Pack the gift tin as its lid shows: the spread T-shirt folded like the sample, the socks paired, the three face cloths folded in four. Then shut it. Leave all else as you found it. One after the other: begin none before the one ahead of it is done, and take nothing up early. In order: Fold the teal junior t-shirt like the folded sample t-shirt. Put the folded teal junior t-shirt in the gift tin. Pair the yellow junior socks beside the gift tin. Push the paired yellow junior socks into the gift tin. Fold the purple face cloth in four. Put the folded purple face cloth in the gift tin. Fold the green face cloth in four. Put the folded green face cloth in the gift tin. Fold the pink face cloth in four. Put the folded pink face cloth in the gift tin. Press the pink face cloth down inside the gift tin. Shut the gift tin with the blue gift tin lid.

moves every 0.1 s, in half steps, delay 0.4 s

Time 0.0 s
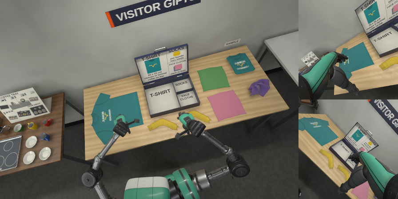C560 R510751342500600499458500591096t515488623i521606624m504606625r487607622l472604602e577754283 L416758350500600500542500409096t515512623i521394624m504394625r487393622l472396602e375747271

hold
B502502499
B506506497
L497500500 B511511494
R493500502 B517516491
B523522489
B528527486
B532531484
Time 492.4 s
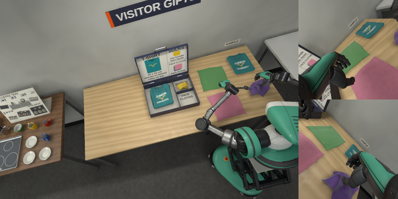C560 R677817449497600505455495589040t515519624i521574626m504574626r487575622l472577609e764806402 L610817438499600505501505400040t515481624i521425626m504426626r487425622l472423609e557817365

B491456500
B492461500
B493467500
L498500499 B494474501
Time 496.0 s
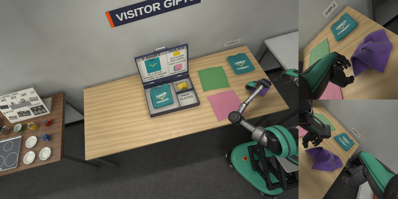C560 R717817449497600505455495589040t515519624i521574626m504574626r487575622l472577609e805806402 L668846444506597478523477405031t515476624i521430625m504430625r487429622l472427609e615826376

L502524491
L502518494
L501512496e495500496
L500506497
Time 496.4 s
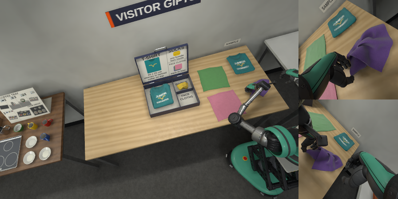C560 R717817449497600505455495589040t515519624i521574626m504574626r487575622l472577609e805806402 L668853442506597477524476406031t515476624i521430625m504430625r487429622l472427609e615829373

hold
hold
L503500500t500495500i500504500m500504500r500506500l500505500
L506500499
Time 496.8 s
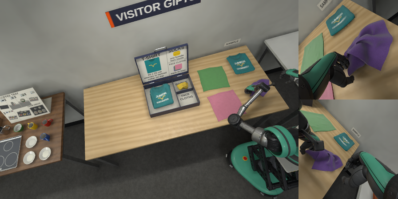C560 R717817449497600505455495589040t515519624i521574626m504574626r487575622l472577609e805806402 L669856442506597477524476406031t515476624i521430625m504430625r487429622l472427609e614829372

L506500499t500495500i500504500m500504500r500506500l500505500
L506498499t500495500i500504500m500504500r500506500l500505500
L506498499t500496500i500504500m500504500r500506500l500505500
L506500499t500496500i500504500m500504500r500506500l500505500
L506500499t500495500i500504500m500504500r500506500l500505500
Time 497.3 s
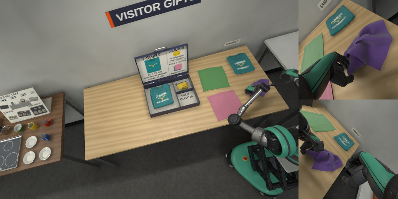C560 R717817449497600505455495589040t515519624i521574626m504574626r487575622l472577609e805806402 L669856441506597477524476406024t515472624i521434625m504433625r487434622l472432609e615830373

L506500499t500495500i500504500m500504500r500506500l500505500
L506500499t500495500i500504500m500505500r500506500l500505500
L507500498t500495500i500505500m500505500r500506499l500505500
L507500498t500495500i500505500m500505500r500506499l501505500
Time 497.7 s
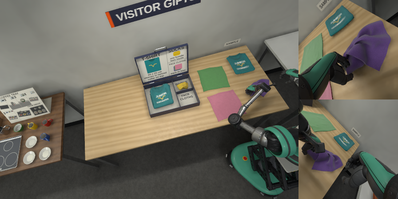C560 R717817449497600505455495589040t515519624i521574626m504574626r487575622l472577609e805806402 L670856441506597477524476406014t515467625i521438625m504438625r487441622l472438609e615830373

L507500498t500495500i500505500m500505500r500505500l501505500
L506500499t500493500i500506500m500505500l500505500
L506498499t500492499i500507499m500506499l500505500
Lt500497499i500509498m500507499
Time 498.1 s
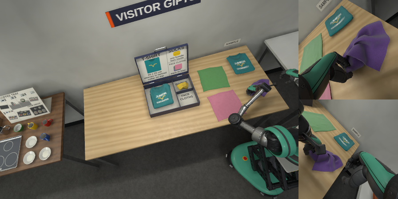C560 R717817449497600505455495589040t515519624i521574626m504574626r487575622l472577609e805806402 L672856441506597477524476406003t515462625i521443626m504444625r487449622l472444609e616830373

Lt501490497m500504498
L500500500t502475492i498515495m501508496
Lt503463485i497520491m501510494
Lt504460482i497522490m501512494
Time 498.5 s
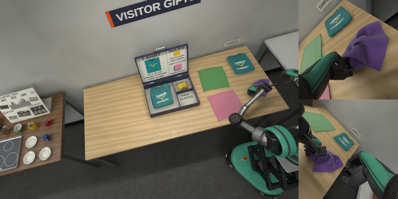C560 R717817449497600505455495589040t515519624i521574626m504574626r487575622l472577609e805806402 L673856441506597477524476406001t515462626i522445627m504446627r487453622l472450609e617830374

Lt504461482i497523490m501513494
hold
Lm500513493
hold
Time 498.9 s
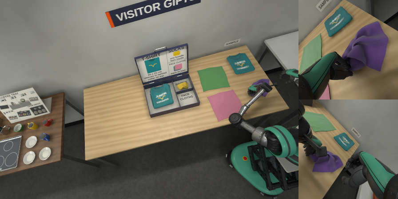C560 R717817449497600505455495589040t515519624i521574626m504574626r487575622l472577609e805806402 L673856441506597477524476406000t515460626i522445627m504447627r487453622l472451609e617830374

hold
hold
Lm503514493
Li496524489
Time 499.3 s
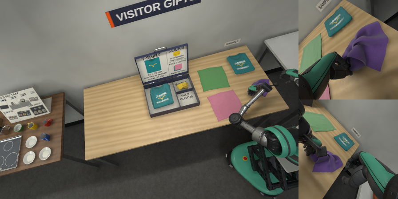C560 R717817449497600505455495589040t515519624i521574626m504574626r487575622l472577609e805806402 L673856441506597477524476406000t514459626i523445627m504446628r487453622l472451609e617830374

hold
hold
hold
hold
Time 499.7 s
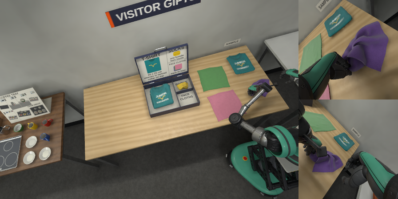C560 R717817449497600505455495589040t515519624i521574626m504574626r487575622l472577609e805806402 L673856441506597477524476406000t513457625i523445627m504446628r487453622l472451609e617830374

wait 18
R498504496500502500500 L498494499
R495510493500504500500 L495490496503502500500
R492516488498506499500 L490484494506504502500
R489522485498506499500 L485482493506504502500
R487524484498508499500 L484478492507504501500
R487526484500510500500 L481478492509506502500
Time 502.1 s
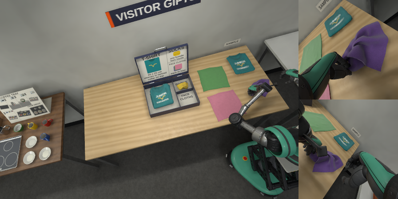C560 R717818449497600505456495590040t515519624i521574626m504574626r487575622l472577609e805806402 L673855441506597478523477406000t512457625i522445627m505446628r487453622l472451609e616830374

R486524486500510500500 L479478491509506502500
R486524486498508499500 L478478489509506502500
R485522487498508499500 L476480488509506502500
R483522486498508499500 L475482487507506501500
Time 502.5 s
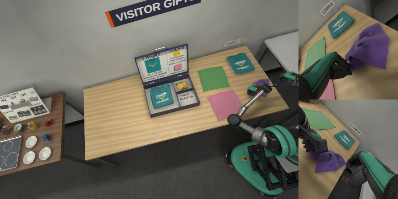C560 R714823445498600504462496592040t515519624i521574626m504574626r487575622l472577609e803808403 L669851440503598483520483404000t512457625i522445627m505446628r487453622l472451609e612829371

R485520487497508500500 L473484485507506501500
R485518487497506500500 L473484485507506501500
R483518489498506499500 L473484485507504501500
R483518489498508499500 L472486484507504501500
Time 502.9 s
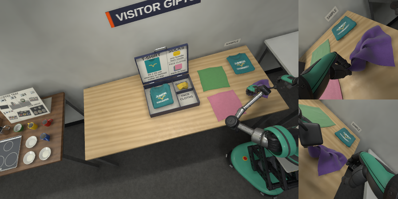C560 R711828443499600503468497595040t515519624i521574626m504574626r487575622l472577609e800810404 L664847438502599489516489402000t512457625i522445627m505446628r487453622l472451609e607828367

R485518490498508499500 L469488484507506501500
R484516492498508499500 L469488484507506501500e467486467
R485512493 L473490485504504501500
R487510494500504500500 L476492488504504501500
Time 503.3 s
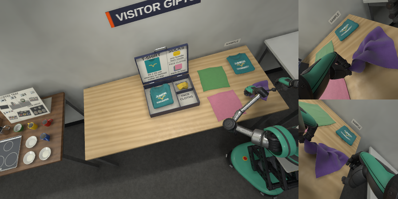C560 R708832440499600501473498596040t515519624i521574626m504574626r487575622l472577609e796813406 L658844435501600494513494401000t512457625i522445627m505447627r487453622l472451609e601827362

R491506495500504500500 L484494492
R493504496497504500500 L488496493503502500500
L493496496
R500500500500500500500
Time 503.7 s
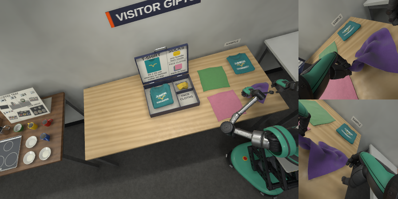C560 R705835438500600501477499597040t515519624i521574626m504574626r487575622l472577609e793814408 L652842432500600499509499400000t512457625i522445627m505447627r487453622l472451609e595825355

hold
hold
hold
hold
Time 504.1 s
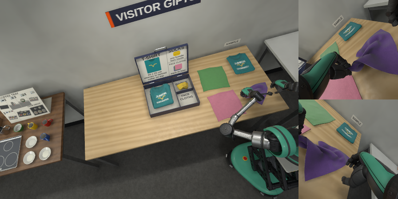C560 R704835438500600500478500598040t515519624i521574626m504574626r487575622l472577609e791815408 L650842431500600500508500400000t512457625i522445627m505447627r487453622l472451609e594824353

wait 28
R495500496i500499500m500499500r500498500l500498500 L500500500500502500500
R491502492500498500500t500505500i500497500m500498500 L500500500501504498500
R483504489500496500500t500502500i500498500 L498500499503506497500
R479506485500496500500t500505500i500497500 L498498499503508497500
R477506484500496500500t500499500i500501500 L498498499503508497500
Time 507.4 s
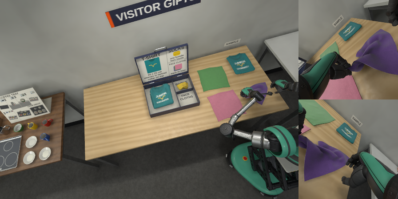C560 R704836438500600500478500598040t515519624i521574626m504574626r487575622l472577609e791815408 L650842431500600500508500400000t512457625i522445627m505447627r487453622l472451609e594824353

R477508484500494500500i500501500e485500506 L498498499501510496500
R474510484500494500500 L498498499501510496500
R474512484500494500500 L498498499502510494500
R477514484500494500500 L498498499502510494500
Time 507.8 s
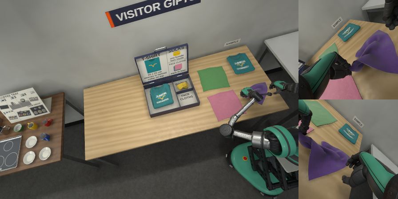C560 R700837435500600500476500597034t515523624i521571626m504573626r487573622l472575609e788816409 L650842431502600501503501400000t512457625i522445627m505447627r487453622l472451609e592824351

R477514484500494500500 L500498500503510497500
R479514485500494500500 L500498500503510497500
R479516488500494500500 L498500499501510496500
R481516489500494500500 L498498499501510496500
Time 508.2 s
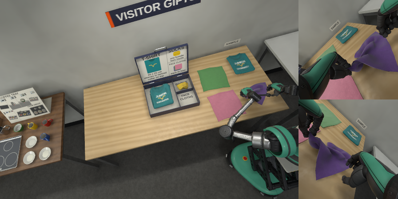C560 R695839432500600500472500596036t515521624i521572626m504573626r487573622l472575609e784817410 L650841431506600502496502400000t512457625i522445627m505447627r487453622l472451609e591824348

R482516487500494500500 L498498499502510494500
R482518487500494500500 L498498499504510495500
R482520487 L498498499503510497500
R483520489500498500500 L500498500501510496500
